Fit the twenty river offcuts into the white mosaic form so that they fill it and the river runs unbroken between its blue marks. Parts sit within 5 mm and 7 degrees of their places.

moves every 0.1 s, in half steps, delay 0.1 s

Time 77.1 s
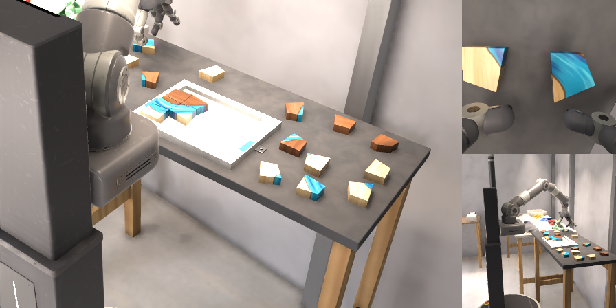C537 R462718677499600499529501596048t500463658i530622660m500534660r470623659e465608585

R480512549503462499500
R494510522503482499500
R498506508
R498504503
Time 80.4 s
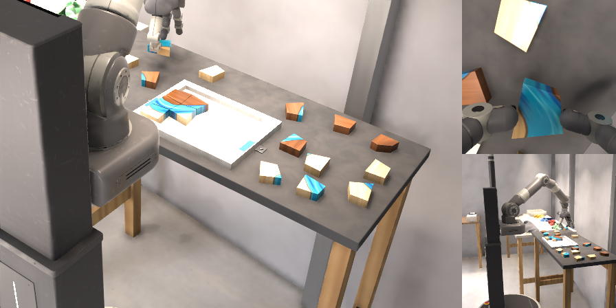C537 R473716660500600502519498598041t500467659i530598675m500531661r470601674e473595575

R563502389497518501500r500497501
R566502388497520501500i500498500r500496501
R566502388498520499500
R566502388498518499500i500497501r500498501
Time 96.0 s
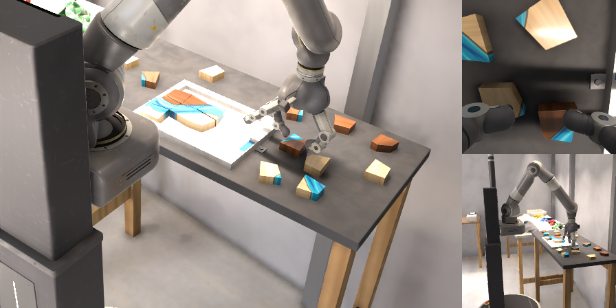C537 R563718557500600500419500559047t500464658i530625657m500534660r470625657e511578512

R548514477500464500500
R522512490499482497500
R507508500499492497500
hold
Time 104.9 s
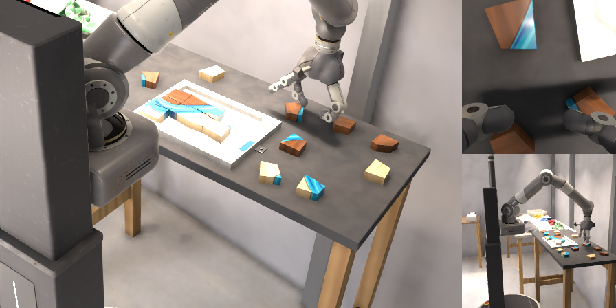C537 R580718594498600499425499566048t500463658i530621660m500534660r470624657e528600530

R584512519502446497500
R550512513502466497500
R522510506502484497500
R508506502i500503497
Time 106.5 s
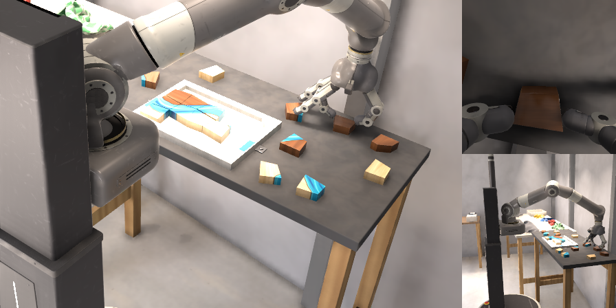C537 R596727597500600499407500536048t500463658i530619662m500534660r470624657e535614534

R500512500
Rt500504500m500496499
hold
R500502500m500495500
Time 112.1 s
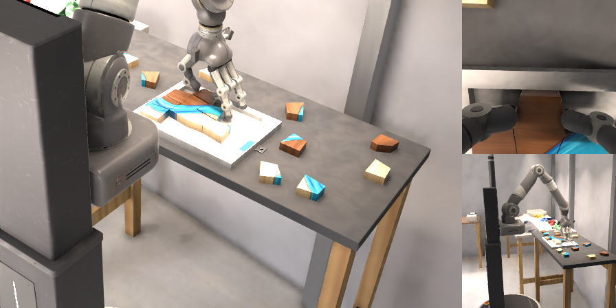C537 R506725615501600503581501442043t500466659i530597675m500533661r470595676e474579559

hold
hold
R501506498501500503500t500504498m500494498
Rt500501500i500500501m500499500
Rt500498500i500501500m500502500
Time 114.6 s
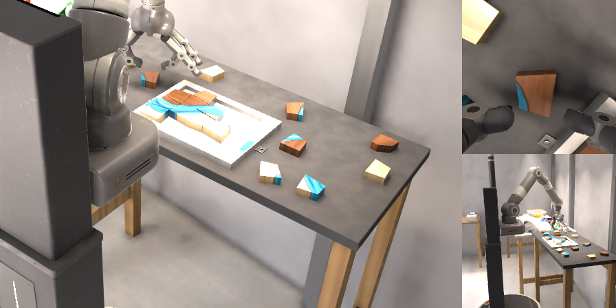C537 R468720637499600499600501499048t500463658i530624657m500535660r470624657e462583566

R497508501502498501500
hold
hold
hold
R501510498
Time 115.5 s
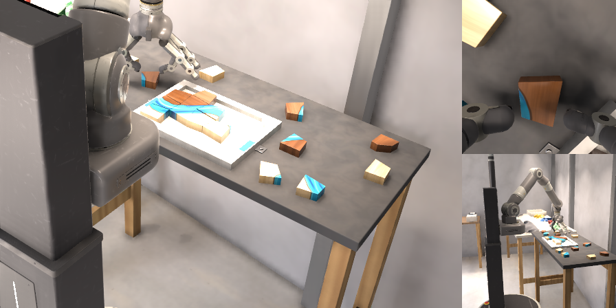C537 R467725637500600500600500500048t500463658i530624657m500535660r470624657e461585569

R502518501t500503500m500496500
R501512498t500501500i500499501m500497499r500499501
R501508498t500502500i500501500m500497500r500501500
R498504499t500503500m500495500
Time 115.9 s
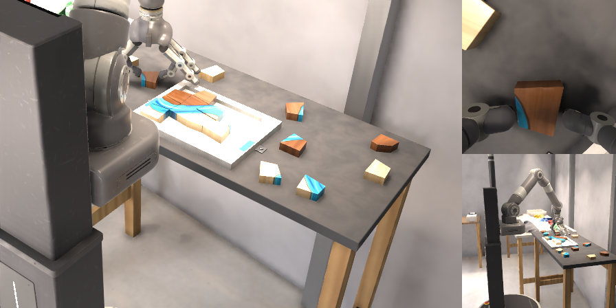C537 R467728637500600500600500500044t500465658i530624657m500532660r470624657e461587570

hold
Rt500506500m500495500
R500502500t500506500
Rt500501500m500499500
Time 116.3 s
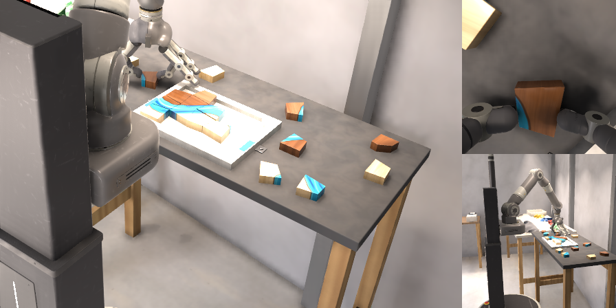C537 R467728637500600500600500500037t500468658i530625657m500528660r470625657e461587570

Rt500502499i500497502m500495498r500497503
R503504499t500504498i500493506m500491496r500493506
Rt500505497i500493506m500489495r500493506
R500500500i500492506r500492506
R500494500t500507498i500492506m500489496r500492506
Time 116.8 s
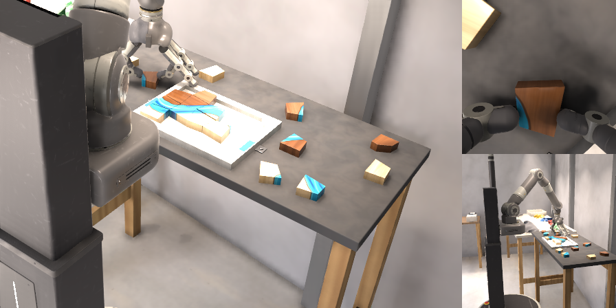C537 R467728637500600500600500500037t500468658i530620661m500528660r470620661e461587570

R500482500500498500500i500492506r500492506
R504470498500496500500t500507497i500492505r500492506
R521462489500488500500i500492505r500492505
R540462475500476500500i500492505r500492505
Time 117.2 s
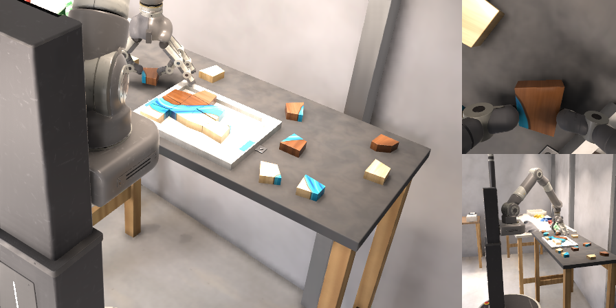C537 R468724637500600500600500501037t500468659i530610668m500528660r470612667e461584568

R571468458499460502500i500492505r500492505
R595476445499444502500i500492504r500492504
R606488439500438500500
R608498439500436500500
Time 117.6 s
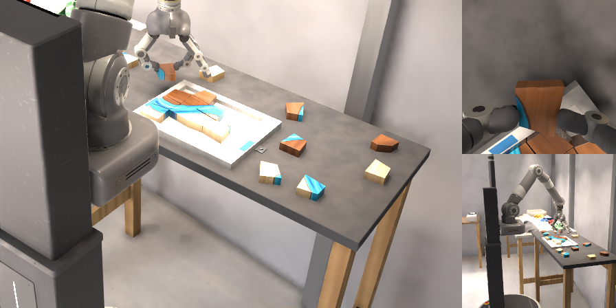C537 R485716627500600500593500536037t500468658i530599675m500528660r470601674e473577557

R609502437498436499500i500496501r500496502
R608504436498436499500
R596508443498442499500
R580510455498452499500
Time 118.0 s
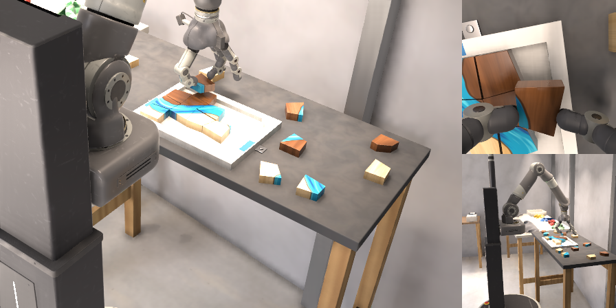C537 R506716614500600500569500572037t500468658i530595676m500528660r470597676e483576550

R552512470498470499500
R527510486500486500500
R510508494500494500500
hold
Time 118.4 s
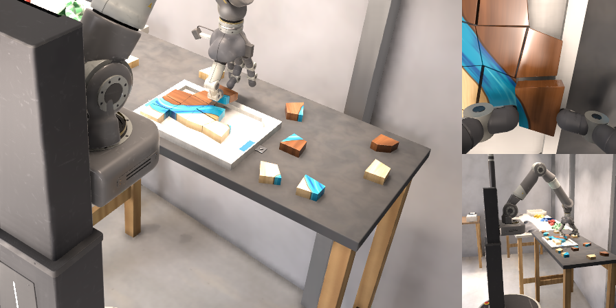C537 R518718607500600500549500587037t500468658i530594676m500528660r470596676e491577546

hold
R498502499
hold
hold
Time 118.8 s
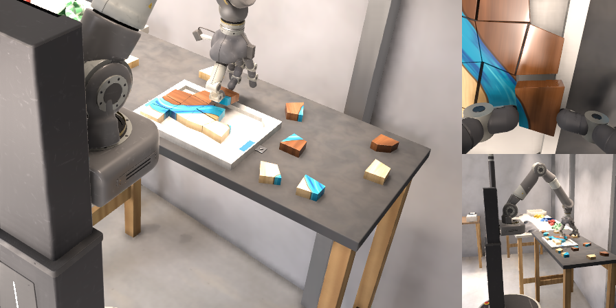C537 R519718607500600500548500588037t500468658i530594676m500528660r470596676e491577546

R499504502498500499500
R498508503498500496500
R498514503498500496500
R497516501
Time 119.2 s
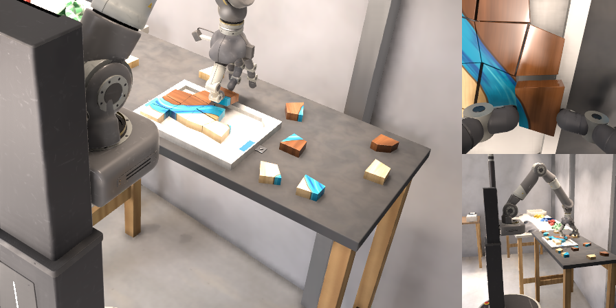C537 R519719607501600499548500588037t500468658i530594676m500528660r470596676e491578547

R496514495
R493514491
R494514494
R497514498
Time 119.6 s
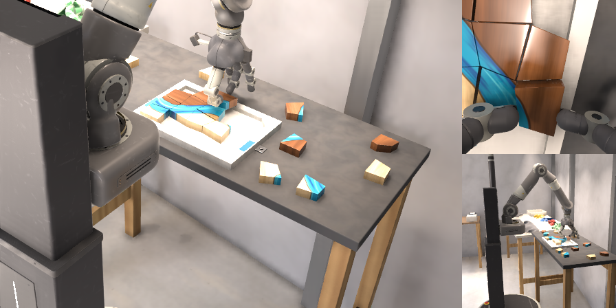C537 R518722606502600498548500588037t500468658i530594676m500528660r470596676e491578549

R499514502
R501512503
R502510501
R500508500
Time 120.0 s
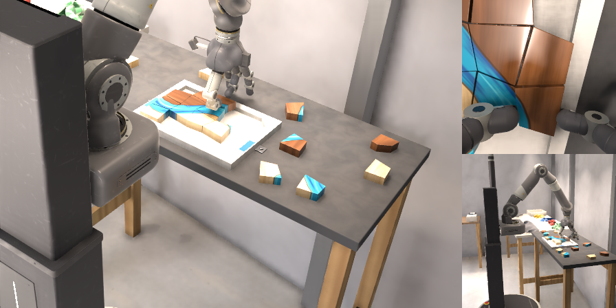C537 R517724606502600498548500588037t500468658i530594676m500528660r470596676e491580550

hold
hold
hold
Rt500505498m500492497r500499500
Rt500502499m500497499
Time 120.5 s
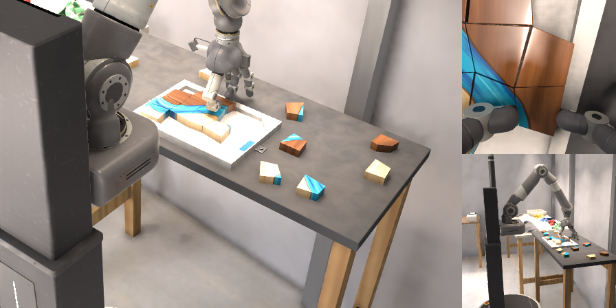C537 R517725606502600498548500588037t500468658i530594676m500528660r470595676e492580550

Rt500499500m500501500r500501500
Rt500497500m500502500r500501500
Rm500503500
Rt500498500i500509496m500503500r500508496
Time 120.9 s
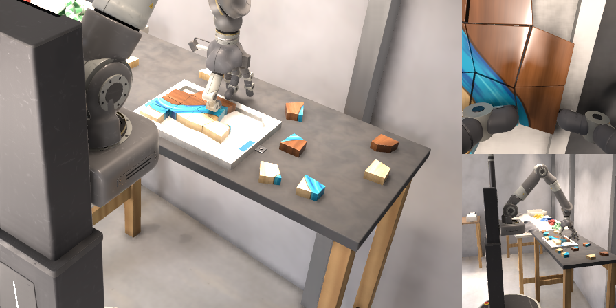C537 R517725606502600498548500588040t500466658i530594676m500530660r470596676e491580550

Ri500519490r500516491
Ri500518490r500521487
Ri500516490r500519487
R500496500i500513491r500512490
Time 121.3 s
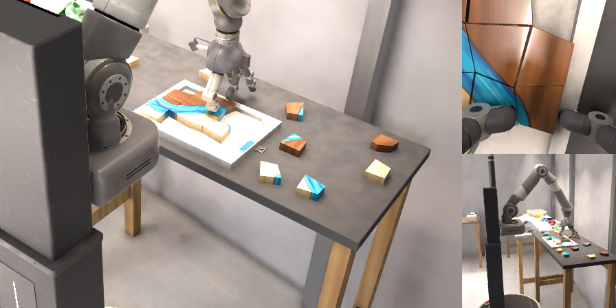C537 R517725606502600498548500588043t500466658i530611667m500531661r470613666e491580550

R500488500t500498500i500511492m500503500r500508493
R495482501500498500500
R484478504500494500500i500503497
R457478514499488502500
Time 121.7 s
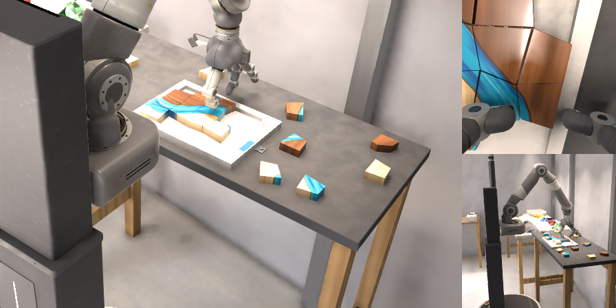C537 R516721607502600499546500589047t500464658i530623659m500534661r470624658e490578548

R433480523499482502500
R413488530500476500500i500504497e472488500
R404494534500472500500e471492506
R400498536500472500500i500502498
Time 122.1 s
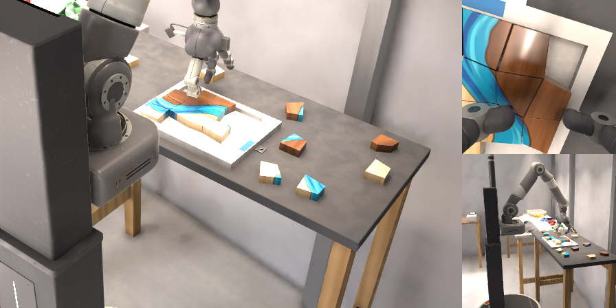C537 R498717613502600499530501595047t500464658i530624658m500534661r470624657e483576549

R397502537501472503500i500501499
R396504534501472503500
R398502535500472500500
R395502536500470500500
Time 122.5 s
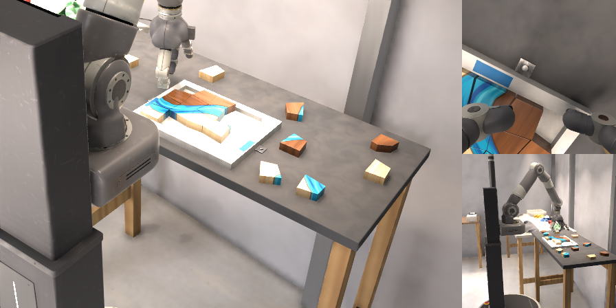C537 R475717621502600499509501600047t500464658i530625657m500534661r470624657e476577555

R395502536501470503500
R398502535501472503500
R400502536502472501500
R395502536502472501500
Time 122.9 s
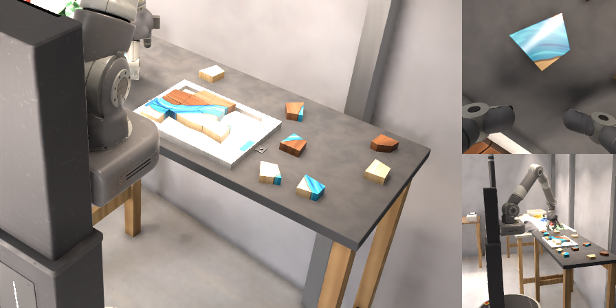C537 R452717629501600500486500599047t500464658i530625657m500534661r470624657e468580561

R396502534499472502500
R400502536499472502500
R400504536502472501500
R410508530502474501500
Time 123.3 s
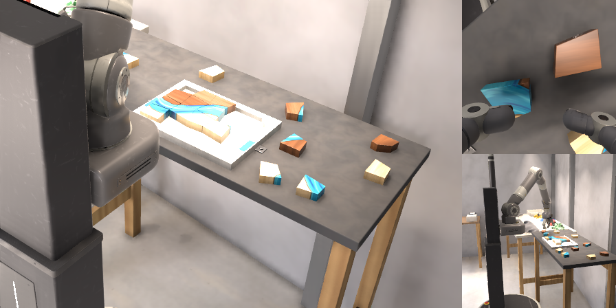C537 R432718636501600499468501595047t500464658i530625657m500534661r470624657e462584567

R425512525501480503500
R452512518501488503500
R477512507502494501500
R492508502
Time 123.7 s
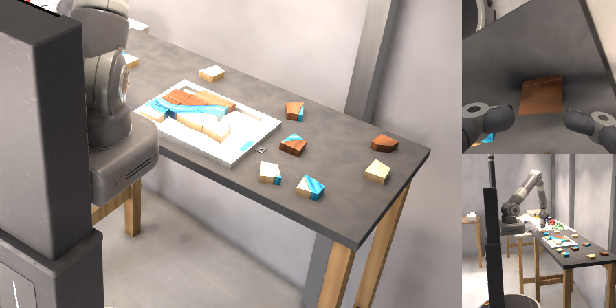C537 R418720641500600499456501590047t500464658i530625657m500534661r470624657e456589573

R497504501500498500500
hold
hold
hold
R503510499502502501500
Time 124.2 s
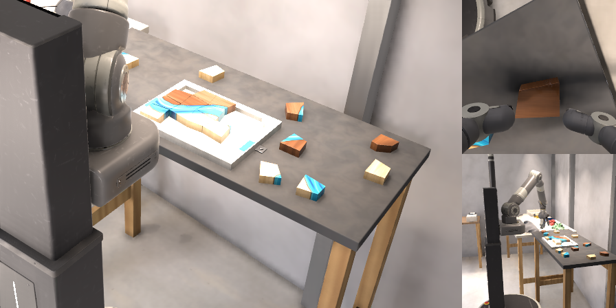C537 R417720641500600499455501589047t500464658i530625657m500534661r470624657e455590574

R503520499
R501528498
R502528501
R502524501500502500500
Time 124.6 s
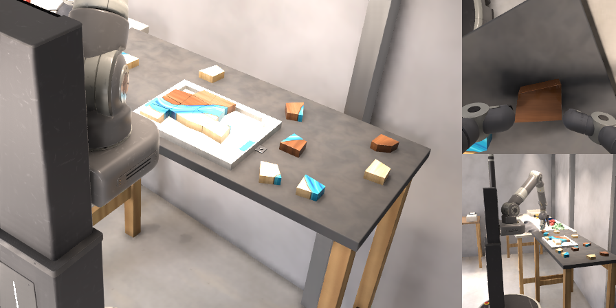C537 R418724641500600500455500589047t500464658i530625657m500534661r470624657e455592575

R502518501
R500514500
hold
R501504498
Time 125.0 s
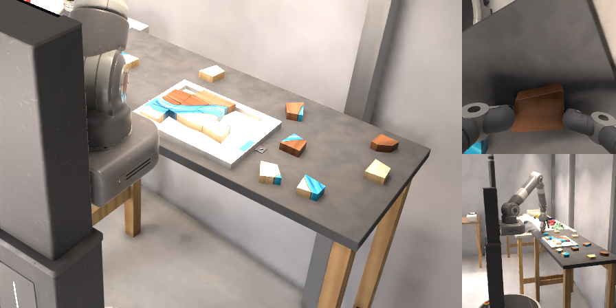C537 R418728641500600500456500590047t500464658i530625657m500534661r470624657e454594577

Rt500503500m500496500
R500502500t500501500i500499501m500498499
Rt500502500i500495505m500495499r500496504
Rt500503499i500493506m500495498r500493506
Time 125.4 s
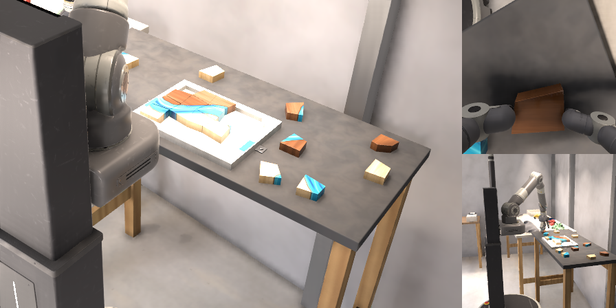C537 R418728641500600500456500590046t500464658i530624658m500533660r470624658e454594577

Rt500504498i500493506m500494497r500493506
R500500500t500505498i500492506m500493497r500493506
R500494500i500492506m500492497r500492506
R501480498t500506498i500492506m500491497r500493505
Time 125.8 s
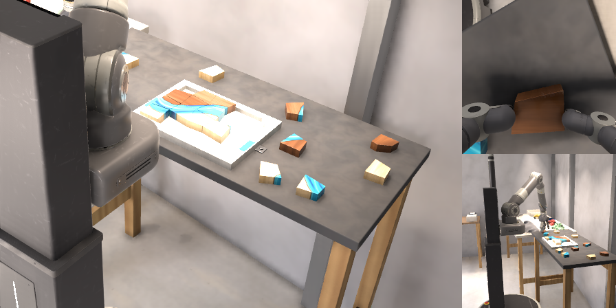C537 R418728641500600500456500590046t500464658i530615665m500533660r470616664e454594577

R504470498500498500500i500492505m500490496r500495504
R519462495500496500500t500506497i500493504r500494504
R537460492500494500500
R560468484500492500500i500493504e544470468
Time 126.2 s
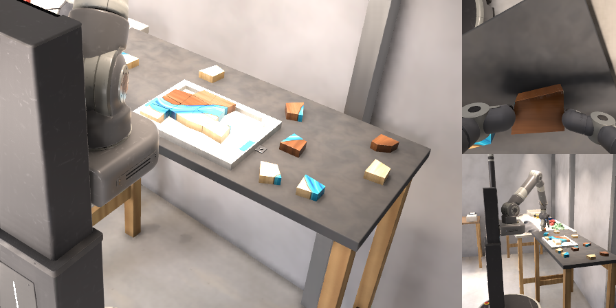C537 R421720640500600500454500589046t500464658i530606671m500533660r470608670e456590574

R579478480500488500500i500493504r500497502e553472466
R592490478500486500500
R595496477499486502500
R596502475497486501500
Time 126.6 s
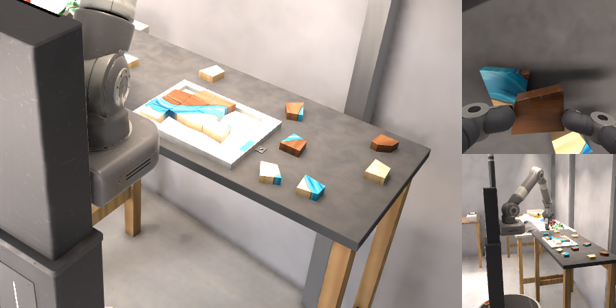C537 R438716636500600501446499584046t500464658i530599675m500533660r470605672e466584567

R595502477498486499500i500498501
R595502477500486500500
R593502476500486500500
R598502476499486497500
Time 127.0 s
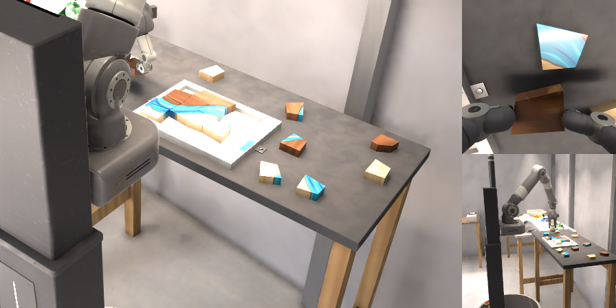C537 R459716631499600500437499578046t500464658i530598676m500533660r470605672e477581560

R598502476499486497500
R595502477500486500500
R593504476500488500500
R582508479498490499500
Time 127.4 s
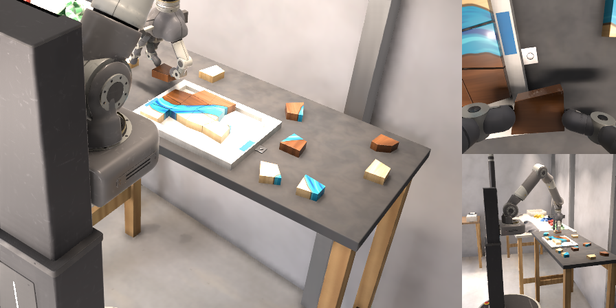C537 R481716626499600501429499570046t500464658i530597676m500533660r470605672e486580554

R568510482498490499500
R546512490498492499500
R524510495
R507508500
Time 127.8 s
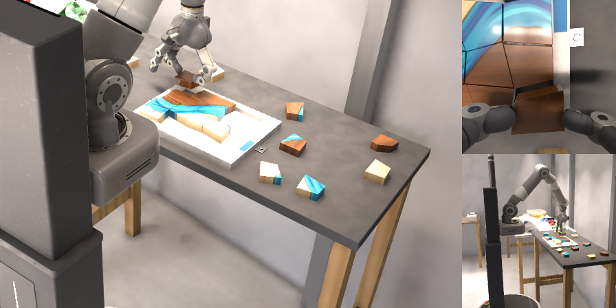C537 R494718622499600500424500565046t500464658i530597676m500533660r470604672e493581551

R503504499501500498500
R501502498
hold
hold
